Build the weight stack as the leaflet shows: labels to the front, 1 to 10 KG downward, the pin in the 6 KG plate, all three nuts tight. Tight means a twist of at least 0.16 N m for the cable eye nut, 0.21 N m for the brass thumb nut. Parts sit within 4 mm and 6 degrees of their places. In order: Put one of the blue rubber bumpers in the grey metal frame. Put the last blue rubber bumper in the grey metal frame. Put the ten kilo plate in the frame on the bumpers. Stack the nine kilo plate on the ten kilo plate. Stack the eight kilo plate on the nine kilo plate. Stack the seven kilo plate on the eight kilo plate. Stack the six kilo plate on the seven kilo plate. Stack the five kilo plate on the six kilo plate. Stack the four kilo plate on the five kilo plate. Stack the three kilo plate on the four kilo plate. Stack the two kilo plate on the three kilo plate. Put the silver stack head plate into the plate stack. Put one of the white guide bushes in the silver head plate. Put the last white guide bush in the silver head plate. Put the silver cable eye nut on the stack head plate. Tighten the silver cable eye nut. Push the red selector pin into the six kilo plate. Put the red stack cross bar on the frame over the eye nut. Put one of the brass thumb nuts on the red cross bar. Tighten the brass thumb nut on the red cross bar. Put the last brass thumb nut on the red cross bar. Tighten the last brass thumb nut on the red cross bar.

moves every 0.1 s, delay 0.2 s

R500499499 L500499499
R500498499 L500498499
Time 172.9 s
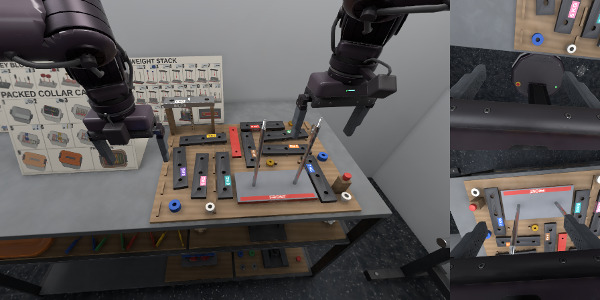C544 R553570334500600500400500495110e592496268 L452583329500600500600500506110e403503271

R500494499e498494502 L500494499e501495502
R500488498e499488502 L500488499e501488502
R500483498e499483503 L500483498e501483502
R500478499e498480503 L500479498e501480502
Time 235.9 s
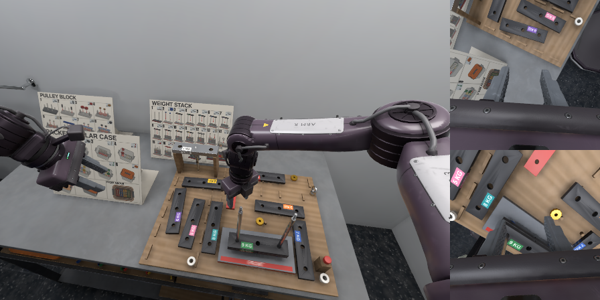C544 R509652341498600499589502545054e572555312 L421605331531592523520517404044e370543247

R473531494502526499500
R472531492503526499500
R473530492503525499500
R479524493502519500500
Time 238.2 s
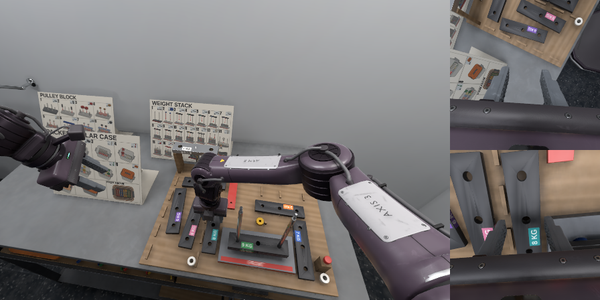C544 R490677338502600504599499483054e550574311 L421605331531592523520517404044e370543247

R501504500
R501504500
R502504500
R502505500
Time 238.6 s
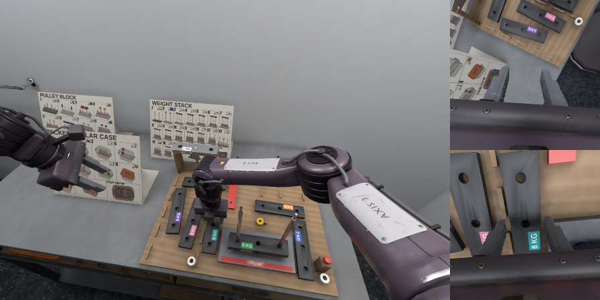C544 R490679339502600504599499483054e549576310 L421605331531592523520517404044e370543247

R501505499
R501505499
R501505499
R501504499
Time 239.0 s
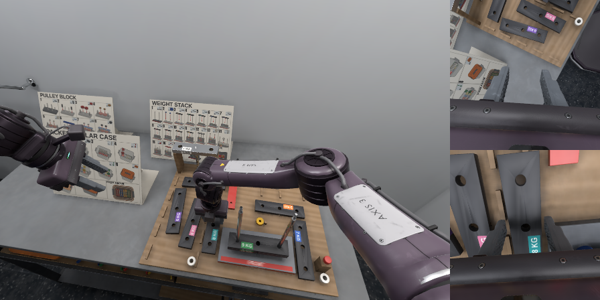C544 R490682339502600504599499483054e548577310 L421605331531592523520517404044e370543247

R501504500
R502505500
R502504499500500501500
R501502499e497498500
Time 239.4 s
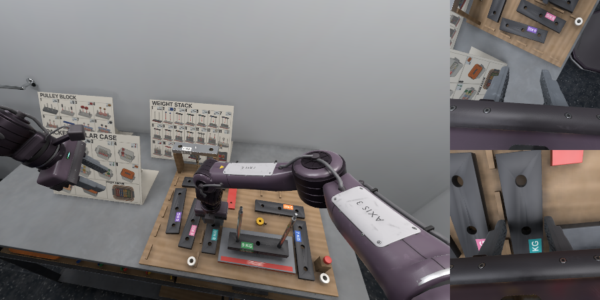C544 R490684339502600504599499483054e548578309 L421605331531592523520517404044e370543247

Re496498500
hold
hold
R501499499501500500460
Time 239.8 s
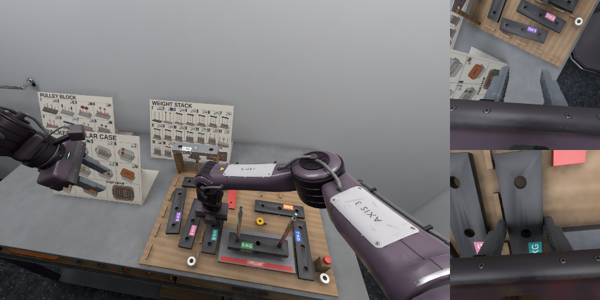C544 R490685339501600504599500483054e547578309 L421605331531592523520517404044e370543247

R501499499501500500460
R502499499500500500460
hold
R501499499500500500460
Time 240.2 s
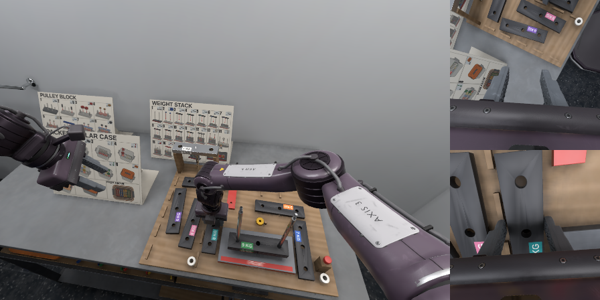C544 R490685339501600505599500483054e548578309 L421605331531592523520517404044e370543247

R501499499500500500490
R501496499500500500490
R503485498500501500490
R507472497500504500500
R514460496500514501500
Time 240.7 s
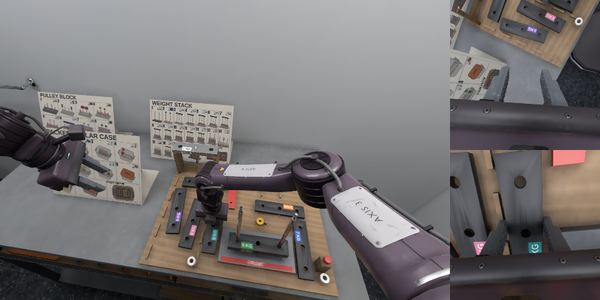C544 R491685339502600504599499483050e549577310 L421605331531592523520517404044e370543247

R522452493499524501500
R527451493499527501500e532480504
R528453494500527501500e530470503
R527454494499527501500e525463502
